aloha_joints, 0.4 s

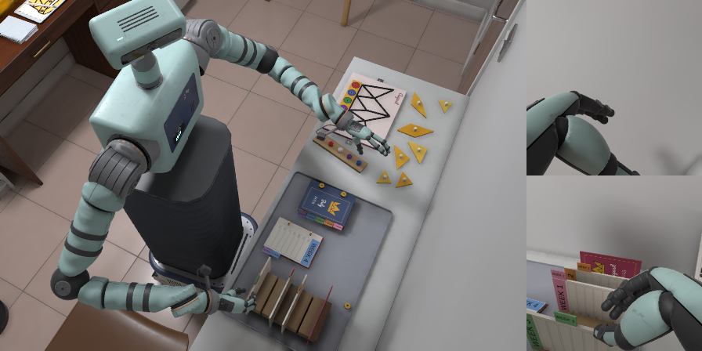R joints -18 54 0 116 76 -39 45, 367 -329 159, 18 64 -75, 97 -25 3, 15, tips 13 25 105, 20 53 106, 5 53 105. L joints 25 40 -29 96 11 -29 51, 593 198 227, 63 -20 -75, -72 22 -66, 81, tips 13 10 103, 18 -89 104, 3 -90 105. Torso joints 351. Base. Camera 547 -639 1438, -18 46 -87, 94 33 -2
[0.445, 0.691, -0.507, 1.684, 0.189, -0.504, 0.888, 1.00, 0.013, 0.010, 0.103, 0.018, -0.089, 0.104, 0.003, -0.090, 0.105, -0.323, 0.934, -0.008, 2.030, 1.318, -0.674, 0.788, 0.19, 0.013, 0.025, 0.105, 0.020, 0.053, 0.106, 0.005, 0.053, 0.105, 0.351, 0.000, 0.000, 0.000]

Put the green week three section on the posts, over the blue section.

[0.445, 0.691, -0.507, 1.684, 0.188, -0.504, 0.888, 1.00, 0.013, 0.010, 0.103, 0.018, -0.089, 0.104, 0.003, -0.090, 0.105, -0.323, 0.969, -0.026, 1.987, 1.422, -0.613, 0.613, 0.19, 0.013, 0.025, 0.105, 0.019, 0.054, 0.105, 0.005, 0.053, 0.105, 0.351, 0.000, 0.000, 0.000]
